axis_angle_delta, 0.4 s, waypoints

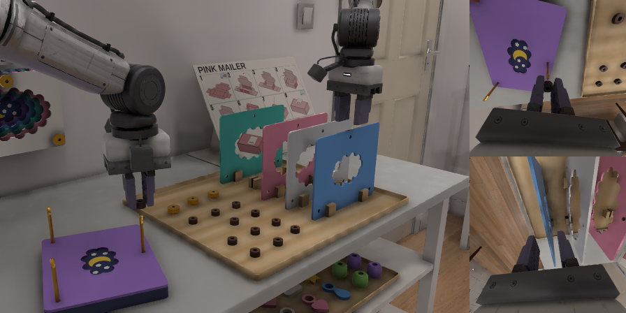R -166 -214 202, 0 0 -100, 98 -21 0, 34. L 14 203 121, 0 0 -100, -53 -85 0, 16. Base. Camera -508 675 400, 55 -78 -29, -81 -58 0

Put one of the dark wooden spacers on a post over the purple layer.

left position: 0.0 0.0 -1.0; gripper: 0.0
base: 0.0 0.0 0.0
